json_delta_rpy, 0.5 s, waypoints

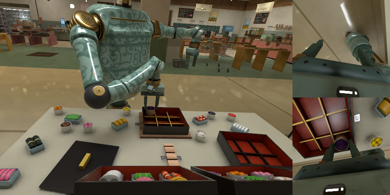R 308 -61 70, 0 1 -100, -75 -67 0, 44. L 291 399 209, -1 0 -100, 0 -100 0, 110. Base. Camera 707 -640 447, -54 73 -42, 78 62 7

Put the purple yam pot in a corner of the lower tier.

{"right": {"position": {"x": 0.1, "y": -0.6, "z": -24.3}, "rotation": {"roll": 0.0, "pitch": 0.0, "yaw": 0.2}, "grip": 0.38}, "left": {"position": {"x": -0.1, "y": 0.0, "z": -0.1}}, "base": {"forward": 0.0, "left": 0.2, "turn_left": 0.0}}
